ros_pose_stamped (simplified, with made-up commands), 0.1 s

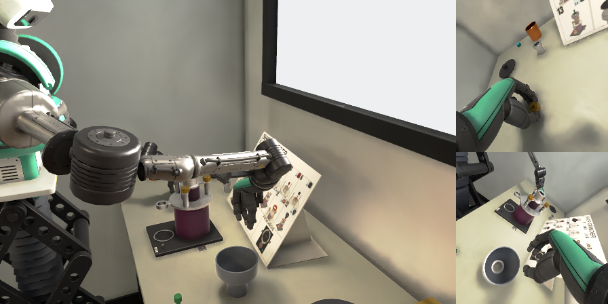R 483 -289 195, 0 0 -100, 1 100 0, 30, tips 14 24 124, 24 69 125, 6 69 126, -10 40 66, -22 39 59. L 447 271 15, 0 -1 -100, -95 -33 0, 19, tips 15 -29 124, 24 -62 125, 7 -62 125, -10 -40 64, -21 -39 57. Base. Camera 172 -972 651, 34 87 -35, 93 -37 -2
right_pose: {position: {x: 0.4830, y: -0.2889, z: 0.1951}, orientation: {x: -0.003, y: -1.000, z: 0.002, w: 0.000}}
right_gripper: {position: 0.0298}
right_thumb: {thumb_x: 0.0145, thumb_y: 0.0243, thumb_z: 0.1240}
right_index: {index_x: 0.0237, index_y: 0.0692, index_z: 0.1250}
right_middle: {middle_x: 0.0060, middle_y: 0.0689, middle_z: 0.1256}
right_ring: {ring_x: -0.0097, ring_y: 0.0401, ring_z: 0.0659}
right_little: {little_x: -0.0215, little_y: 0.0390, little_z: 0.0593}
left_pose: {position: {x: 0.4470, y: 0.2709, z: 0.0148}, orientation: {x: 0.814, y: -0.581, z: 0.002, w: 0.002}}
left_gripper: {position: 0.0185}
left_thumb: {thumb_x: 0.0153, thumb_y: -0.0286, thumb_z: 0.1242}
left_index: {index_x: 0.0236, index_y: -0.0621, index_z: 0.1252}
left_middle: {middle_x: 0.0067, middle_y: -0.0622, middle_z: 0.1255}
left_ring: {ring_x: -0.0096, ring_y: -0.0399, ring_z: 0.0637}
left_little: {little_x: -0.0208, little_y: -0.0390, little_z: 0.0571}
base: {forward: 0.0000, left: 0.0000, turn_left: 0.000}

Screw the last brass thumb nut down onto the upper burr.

right_pose: {position: {x: 0.4832, y: -0.2888, z: 0.1950}, orientation: {x: -0.003, y: -1.000, z: 0.002, w: 0.000}}
right_gripper: {position: 0.0300}
right_thumb: {thumb_x: 0.0141, thumb_y: 0.0242, thumb_z: 0.1240}
right_index: {index_x: 0.0236, index_y: 0.0686, index_z: 0.1249}
right_middle: {middle_x: 0.0059, middle_y: 0.0689, middle_z: 0.1256}
right_ring: {ring_x: -0.0097, ring_y: 0.0402, ring_z: 0.0656}
right_little: {little_x: -0.0214, little_y: 0.0390, little_z: 0.0593}
left_pose: {position: {x: 0.4471, y: 0.2710, z: 0.0144}, orientation: {x: 0.814, y: -0.581, z: 0.002, w: 0.002}}
left_gripper: {position: 0.0035}
left_thumb: {thumb_x: 0.0158, thumb_y: -0.0347, thumb_z: 0.1228}
left_index: {index_x: 0.0237, index_y: -0.0589, index_z: 0.1243}
left_middle: {middle_x: 0.0066, middle_y: -0.0593, middle_z: 0.1242}
left_ring: {ring_x: -0.0096, ring_y: -0.0398, ring_z: 0.0608}
left_little: {little_x: -0.0208, little_y: -0.0391, little_z: 0.0552}
